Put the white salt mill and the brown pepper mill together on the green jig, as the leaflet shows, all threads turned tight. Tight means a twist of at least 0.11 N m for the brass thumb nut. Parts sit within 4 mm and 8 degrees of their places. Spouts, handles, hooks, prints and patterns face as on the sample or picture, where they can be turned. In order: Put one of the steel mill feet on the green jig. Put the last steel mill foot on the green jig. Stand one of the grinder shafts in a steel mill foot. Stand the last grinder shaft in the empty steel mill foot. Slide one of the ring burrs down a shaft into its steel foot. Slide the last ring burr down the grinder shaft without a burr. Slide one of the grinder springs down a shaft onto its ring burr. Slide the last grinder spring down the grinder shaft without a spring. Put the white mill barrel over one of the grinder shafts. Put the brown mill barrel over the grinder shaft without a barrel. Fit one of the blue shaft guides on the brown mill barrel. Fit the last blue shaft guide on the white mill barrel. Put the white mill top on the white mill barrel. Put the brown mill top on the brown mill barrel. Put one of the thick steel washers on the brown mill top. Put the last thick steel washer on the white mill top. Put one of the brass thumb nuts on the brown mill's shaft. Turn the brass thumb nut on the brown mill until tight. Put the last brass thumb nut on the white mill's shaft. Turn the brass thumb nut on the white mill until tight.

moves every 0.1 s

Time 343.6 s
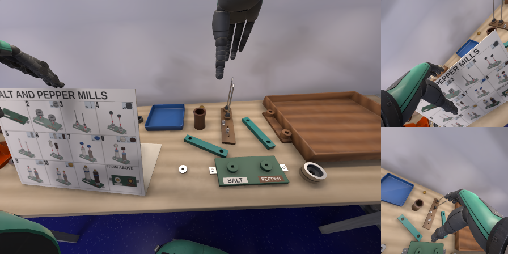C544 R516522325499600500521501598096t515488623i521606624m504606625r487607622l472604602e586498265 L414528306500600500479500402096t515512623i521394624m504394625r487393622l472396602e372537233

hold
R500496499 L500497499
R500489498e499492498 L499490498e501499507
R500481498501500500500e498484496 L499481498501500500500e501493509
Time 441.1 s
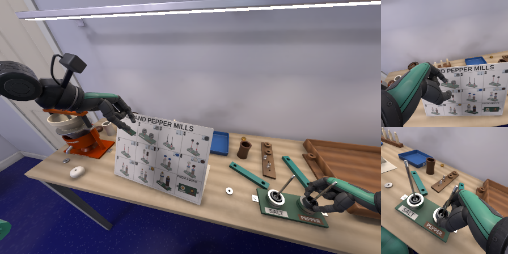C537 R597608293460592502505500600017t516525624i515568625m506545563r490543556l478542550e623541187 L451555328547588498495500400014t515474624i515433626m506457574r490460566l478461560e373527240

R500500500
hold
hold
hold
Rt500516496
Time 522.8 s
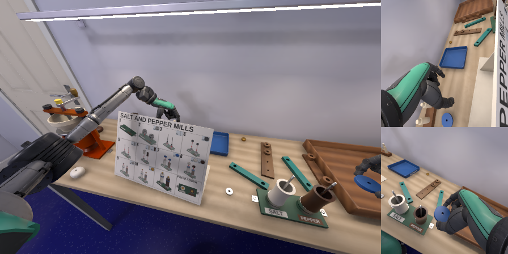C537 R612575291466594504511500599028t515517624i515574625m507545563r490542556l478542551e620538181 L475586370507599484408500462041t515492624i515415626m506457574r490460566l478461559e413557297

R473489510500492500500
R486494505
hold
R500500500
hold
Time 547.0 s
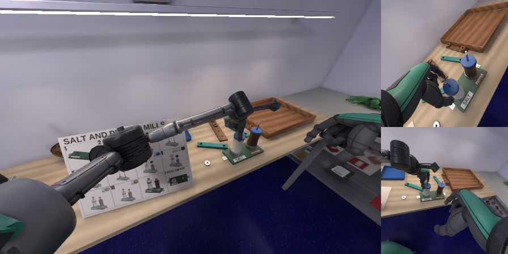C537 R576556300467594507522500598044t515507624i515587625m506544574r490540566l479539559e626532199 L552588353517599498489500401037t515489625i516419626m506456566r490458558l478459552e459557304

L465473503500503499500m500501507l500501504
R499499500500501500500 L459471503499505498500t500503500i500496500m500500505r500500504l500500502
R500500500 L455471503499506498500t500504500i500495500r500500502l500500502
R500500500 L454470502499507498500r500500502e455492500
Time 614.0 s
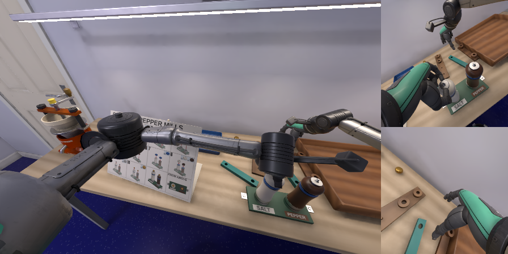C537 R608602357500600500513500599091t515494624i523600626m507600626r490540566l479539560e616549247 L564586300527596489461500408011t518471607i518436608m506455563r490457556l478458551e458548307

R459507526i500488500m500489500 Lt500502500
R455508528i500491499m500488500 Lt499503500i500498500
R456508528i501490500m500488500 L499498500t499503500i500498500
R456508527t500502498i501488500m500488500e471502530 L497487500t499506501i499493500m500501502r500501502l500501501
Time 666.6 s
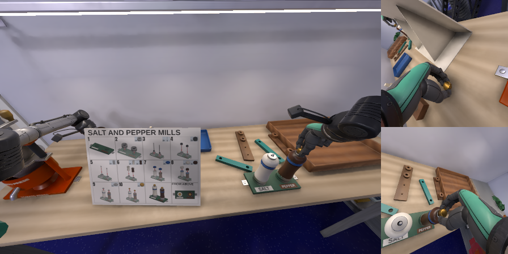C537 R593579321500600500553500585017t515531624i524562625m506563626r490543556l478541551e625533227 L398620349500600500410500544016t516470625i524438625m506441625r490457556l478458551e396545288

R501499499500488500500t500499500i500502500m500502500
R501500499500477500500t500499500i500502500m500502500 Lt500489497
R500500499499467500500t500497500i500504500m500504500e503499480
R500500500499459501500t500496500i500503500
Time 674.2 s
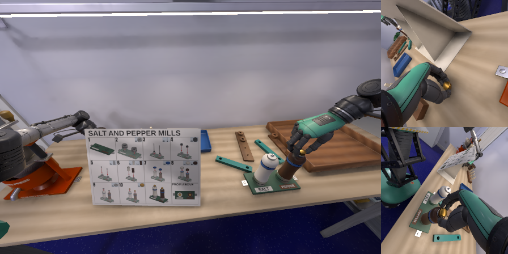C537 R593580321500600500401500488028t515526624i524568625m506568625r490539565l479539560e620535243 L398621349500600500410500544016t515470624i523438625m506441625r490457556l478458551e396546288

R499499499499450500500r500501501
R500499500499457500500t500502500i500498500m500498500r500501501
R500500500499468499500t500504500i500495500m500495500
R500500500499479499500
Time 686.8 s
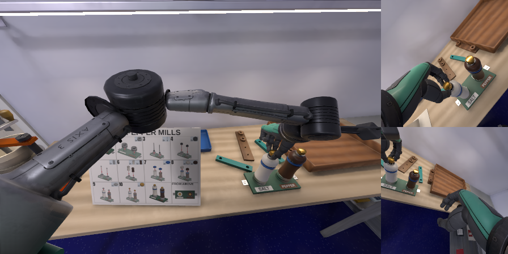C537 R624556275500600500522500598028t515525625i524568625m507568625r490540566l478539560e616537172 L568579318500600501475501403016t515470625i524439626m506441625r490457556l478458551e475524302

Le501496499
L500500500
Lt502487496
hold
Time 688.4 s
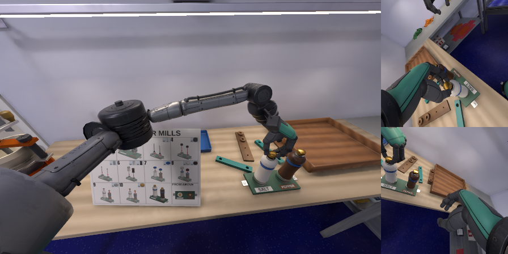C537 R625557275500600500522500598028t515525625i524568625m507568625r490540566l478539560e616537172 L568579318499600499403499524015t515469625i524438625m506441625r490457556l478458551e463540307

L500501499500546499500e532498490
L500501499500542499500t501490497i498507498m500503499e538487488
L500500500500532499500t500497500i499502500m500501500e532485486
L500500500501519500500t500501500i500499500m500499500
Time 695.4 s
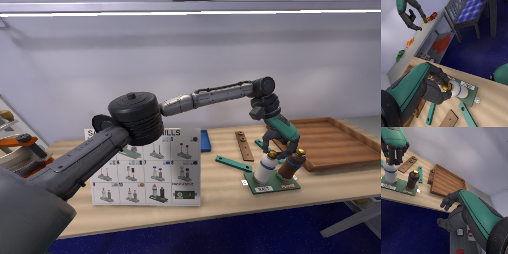C537 R625556275500600500522500598028t515525625i524568625m507568625r490540566l478539560e615537172 L568579317499600500411499546023t515474625i524435626m507436626r490457556l478458551e471535304

L500499499500456500500t500501500r500502506l501502505
L500499499500454500500r500501504l500501503
L501499499500454499500m500499500r500502506l501502505
L501499498499456499500r500501505l500500503
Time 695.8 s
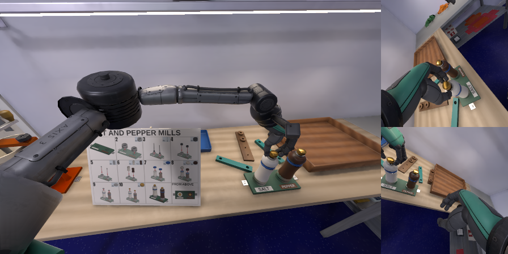C537 R625556275500600500522500598028t515525625i524568625m507568625r490540566l478539560e616537172 L568579317500600501402500482028t515475625i523431626m507431626r490459562l478460556e460525307

L501499499499455500500e505478495
L501500500499454501500l500500502e513491495
L501500500499451501500r500500501l501501502
L501499500500448501500e532496489
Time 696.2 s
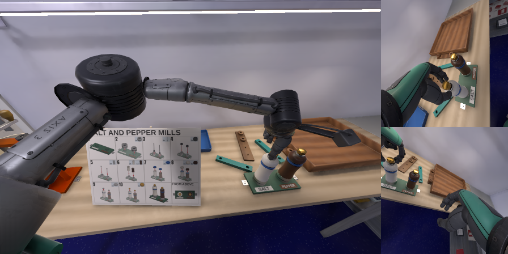C537 R625556275500600500522500598028t515525625i524568625m507568625r490540566l478539560e616537172 L568579317500600499435499424028t515475625i523431626m507431626r490459565l479461559e465518304

L501499501501448501500e536514490
L501500500500452501500e536533491
L500502500499460501500t500495500i500506500m500505500e532534490
L499502500499471501500t500494500i500507500m500506500
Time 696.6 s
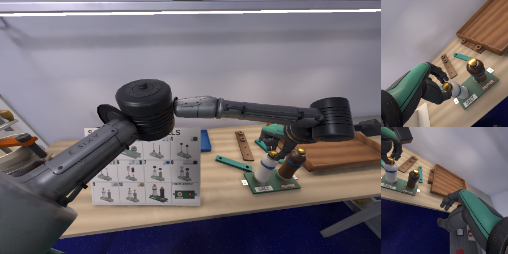C537 R624556275500600500522500598028t515525625i524568625m507568625r490540566l478539560e615537172 L569579317501600500493500400024t515472625i523434626m507434626r490459566l479461559e479528301

L499501499500484501500t500494500i500507500m500506500
L499500499500500501500t500495500i500507500m500506500
L499500499500515501500t500500499i500502499m500506499
L498500500500529500500t501494498i500505498m499502498
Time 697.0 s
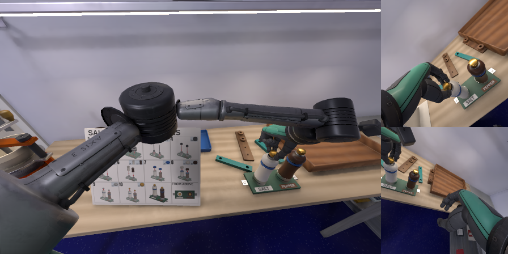C537 R624556275500600500522500598028t515525625i524568625m507568625r490540566l478539560e615537172 L569579317500600500492500400018t515472625i524438627m507439626r490459566l479461559e480529300

L498500501500539499500t500488497i499506498m499503498r500500498l500500498
L499500501500547499500t500483495i499508498m500503498r500500497e462503515
L499499500500552499500m500504498l501500497
L499499499500554499500t500486496m500505498r500500497
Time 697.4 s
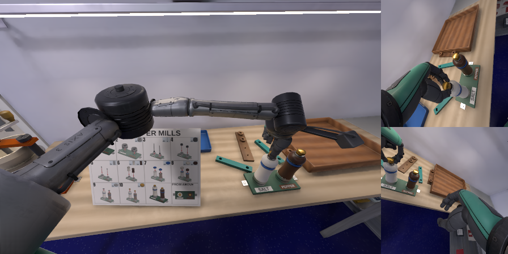C537 R625556275500600500522500598028t515525625i524568625m507568625r490540566l478539560e616537172 L568580317499600500426500433016t516469624i524438626m506438625r490460563l479461557e466531306

L499499499500553499500i498509497m500506498r500500497l501499498e477511506
L499499501500550499500l500500498
L500499501499548499500t499487496r500500497l500500498
L500499501499549499500
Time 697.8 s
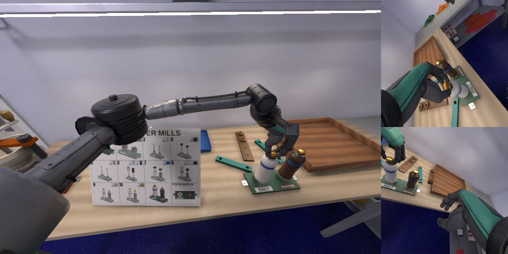C537 R625556275500600500522500598028t515525625i524568625m507568625r490540566l478539560e616537172 L568580317499600501400499491016t516469624i524439626m506439625r490460560l479461554e460537308

L500500500499549499500r500499497l500499498
L499500500500547499500e532503492
L499500499500544499500t500488497i499508498m500505498e536488489
L500500500500535499500t500495499i499503499m500502499e533484487
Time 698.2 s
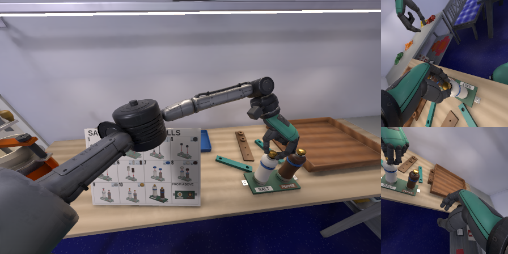C537 R625556275500600500522500598028t515525625i524568625m507568625r490540566l478539560e615537172 L568579317500600500417500556016t515469624i524439626m506439625r490459558l479460552e472539304

L500500499500524499500t500501500i500499500m500499500r500501501l500501501
L500500500500508500500t500501500e510493495
L499499500500493500500t500501500i500499500m500498500
L499499501501479501500t500502500i500498500m500498500
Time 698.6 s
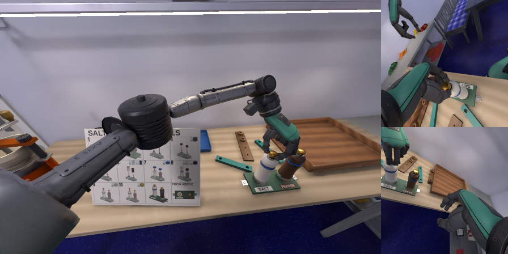C537 R624556275500600500522500598028t515525625i524568625m507568625r490540566l478539560e615537172 L568579317500600500424500565020t515471625i524436626m506436625r490460559l478461553e477535302

L499500501501467501500t500504500i500496500m500496500
L500499500500460500500t500504500i499494499m500495500r500500502l500500503
L500499499500456499500t500502500i499496499
L501498499500455500500m500498500r500499504
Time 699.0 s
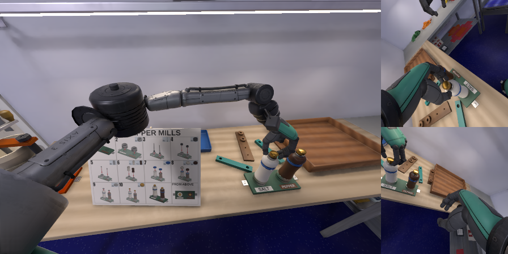C537 R625556275500600500522500598028t515525625i524568625m507568625r490540566l478539560e616537172 L568579317499600501401499511029t515475625i523431625m506431625r490460561l478461556e463531307

L501498498499457500500r500500504l501500502
L501499498499458500500i500501500r500500504e499463494
Re500500500 L501500499499456500500l500500502e508474493
L501500500500454500500r500500502l500500502e515488494
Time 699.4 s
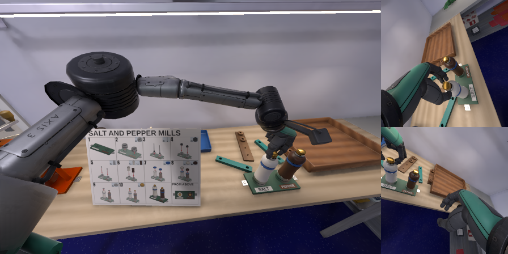C537 R625556275500600500522500598028t515525625i524568625m507568625r490540566l478539560e616537172 L568579317499600500413499450028t515475625i523432625m506431625r491460565l478461558e461517305

L501501500500451500500
L501499501500448501500e533497489
L501499501500448501500e536515490
L501500500500452501500e535533492
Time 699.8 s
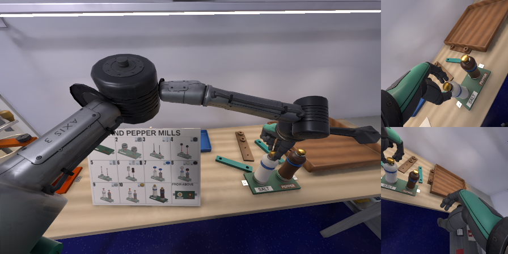C537 R625556275500600500522500598028t515525625i524568625m507568625r490540566l478539560e615537172 L569579318500600501469501405028t515475625i523432625m506431625r491460566l479461559e473518302

L500501499499461501500t500494500i500504500m500505500e532533491
L499502499499472501500
L499501500499483501500t500494500i500504500m500505500
Lt500495500i500505500m500505500
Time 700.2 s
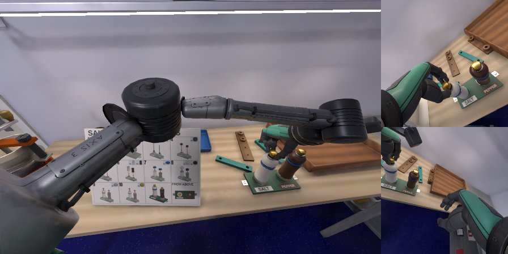C537 R624556275500600500522500598028t515525625i524568625m507568625r490540566l478539560e615537172 L569579317500600500504500400020t515470625i524436625m506436626r491460566l479461559e483527298

L499500499500498501500t500500499m500506500
Lt500496499i500501500m500502499
Lt501490497i500501499m500502498r500500499l500500499
Lt502484495i499503498m500504497r500500497l501500497
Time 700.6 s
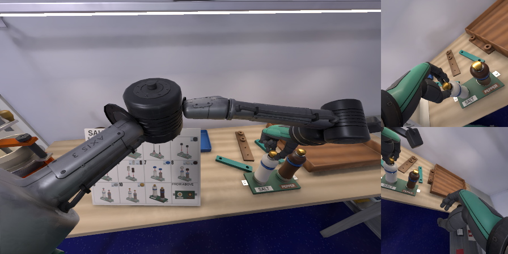C537 R625556275500600500522500598028t515525625i524568625m507568625r490540566l478539560e615537172 L569579317500600500505500400018t515469624i524437625m507437626r491460565l479461559e484527298

L500500500i499505498m499506497
Lt501487496i499506498r500500497
L500500500500503500500r499500497l500500498
L500499500500509499500t500488497l500500498
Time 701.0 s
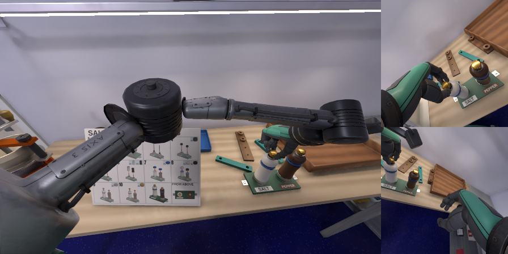C537 R625556275500600500522500598028t515525625i524568625m507568625r490540566l478539560e615537172 L569579317499600500502500400016t516468624i524437625m506437625r490460561l479461555e484527298

L499499500500519499500r500500497l500499498e482506511
L498500500500530500500
L498499501500540500500r500499497l500499498
L499499501500548499500
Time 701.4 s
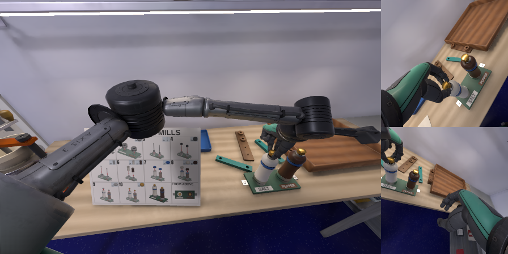C537 R624556275500600500522500598028t515525625i524568625m507568625r490540566l478539560e615537172 L569579317499600500463500407016t516468624i524437625m506437625r490460559l479460553e473529303

L499499500500552499500
L499499500500553499500r500499498l500499498
L499499500499552499500
L499499501499550499500
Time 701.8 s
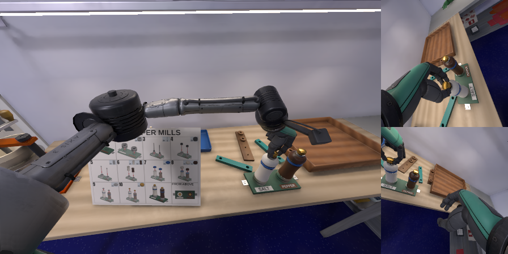C537 R625556275500600500522500598028t515525625i524568625m507568625r490540566l478539560e616537172 L568579317499600500406499467016t516468624i524437625m506437625r490458556l478459551e461534307

L500499501500548499500r499498499
L500499500500548499500
L500500500499549499500e524511493
L500500500499547499500e532500490
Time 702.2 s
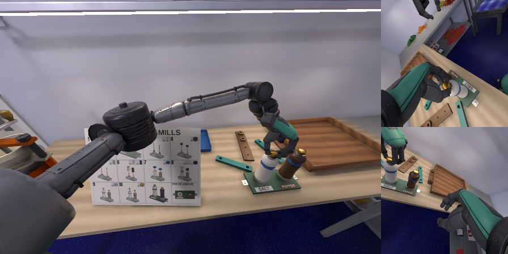C537 R625556275500600500522500598028t515525625i524568625m507568625r490540566l478539560e616537172 L568579317499600500407499536016t516468624i524437625m506437625r490457556l478458551e465541306

L500500499500543499500t499490497e536488488
L500500499500534499500t500496499i500502499m500502499e532484487
L500500499500523499500t500501500i500499500m500499500
L499499500500507500500t500501500e506493496
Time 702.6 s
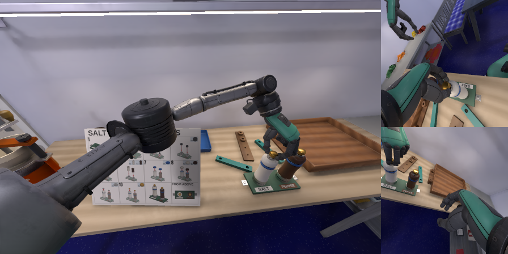C537 R624556275500600500522500598028t515525625i524568625m507568625r490540566l478539560e615537172 L568579317500600499430500572018t516469624i524436625m505436625r489457556l478458551e478537301

L499499500500492500500t500502500i500498500m500498500
L499500501501477500500t500502500i500498500m500498500
L500499501501466500500t500503500i500496500m500496500
L500499500500459500500t500503500i500497500m500497500
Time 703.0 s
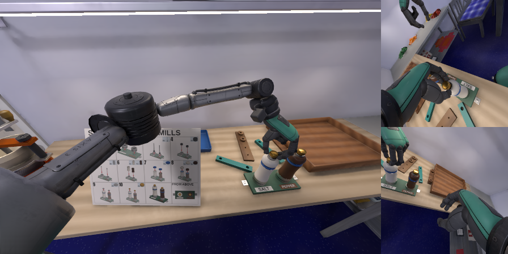C537 R625556275500600500522500598028t515525625i524568625m507568625r490540566l478539560e616537172 L568579317499600501409499541024t516472624i524432625m505433625r489457556l478458551e469535305

L500498499500455500500t500503500i500499500m500499500r500501501l500501501
L501499498499454500500r500501502
L501499499499455500500t499501500m501500500r500502506l501502505
L501499499499455500500r500501504l501501504e500472496
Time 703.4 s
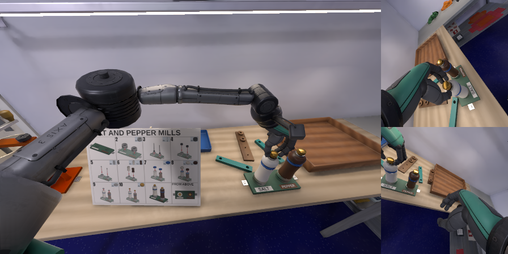C537 R625556275500600500522500598028t515525625i524568625m507568625r490540566l478539560e616537172 L568579317499600500403499476027t515474624i524432625m506432625r490459560l478460554e460525307

L501499499500453500500r501503504e509483495
L501500499500451500500r500501505l501501503
L501500500500448500500
L501500501499446501500l501501503e535507490
